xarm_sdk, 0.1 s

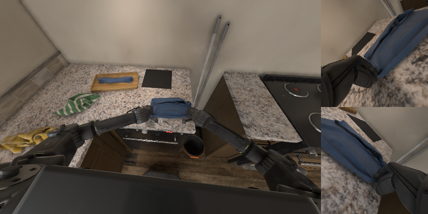R 500 -141 925, 7 1 -100, 99 10 7, 0, tips 14 42 100, 17 51 105, 3 48 104, -11 46 102, -23 47 92. L 491 110 925, 7 0 -100, -99 8 -7, 0, tips 10 -42 100, 17 -48 105, 3 -49 105, -11 -43 102, -24 -45 91. Base. Head 6 54. Camera 123 7 1542, 58 6 -81, 10 -100 0
right.set_servo_cartesian([500.2, -140.5, 925.0, 176.0, -0.2, 95.5])
right.set_gripper_position(0)
right.move_thumb(14.1, 42.3, 99.7)
right.move_index(17.0, 51.3, 104.8)
right.move_middle(3.4, 48.1, 103.9)
right.move_ring(-10.9, 45.5, 102.5)
right.move_little(-23.0, 46.9, 91.8)
left.set_servo_cartesian([491.0, 110.3, 925.4, -175.7, 0.2, -94.7])
left.set_gripper_position(0)
left.move_thumb(9.8, -42.4, 99.9)
left.move_index(17.1, -47.7, 104.6)
left.move_middle(3.1, -49.0, 105.1)
left.move_ring(-10.6, -43.3, 102.4)
left.move_little(-23.6, -44.7, 91.4)
base.move(0.0, 0.0, 0.0)
head.move(5.7, 54.3)

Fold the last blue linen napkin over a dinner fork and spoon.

right.set_servo_cartesian([500.8, -140.4, 923.3, 176.3, -0.1, 95.5])
right.move_thumb(17.2, 62.8, 86.6)
right.move_index(16.5, 32.6, 96.9)
right.move_middle(3.8, 41.3, 100.7)
right.move_ring(-10.9, 44.9, 102.5)
right.move_little(-22.9, 46.7, 91.8)
left.set_servo_cartesian([492.0, 110.7, 923.2, -175.9, 0.1, -94.7])
left.move_thumb(16.9, -64.0, 86.2)
left.move_index(16.8, -30.2, 96.4)
left.move_middle(3.4, -39.8, 100.6)
left.move_ring(-10.7, -44.0, 102.4)
left.move_little(-23.5, -45.2, 91.4)
base.move(-0.1, 0.0, 0.0)
